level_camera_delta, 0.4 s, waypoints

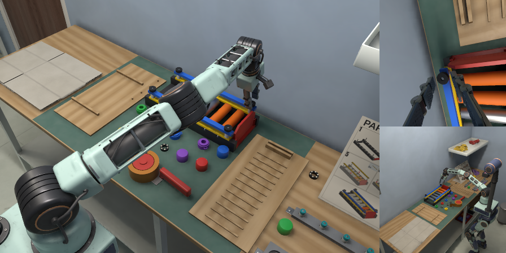R 253 796 957, 22 94 26, -52 34 -78, 40. Base. Camera 924, 2 70 71, 100 -2 0

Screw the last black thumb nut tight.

R500505501477398472500 B500500500
